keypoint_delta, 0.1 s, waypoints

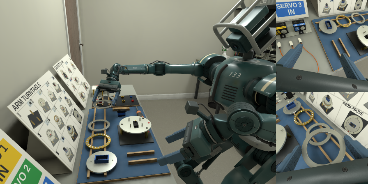R -166 385 846, -23 64 -74, -95 0 31, 103. L 91 325 405, -72 64 26, 35 1 94, 91. Base. Camera 495, 1 36 93, 100 -3 0

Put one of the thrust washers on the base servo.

R576497440481498500503498504 L500500500500500500499501501 B500500500
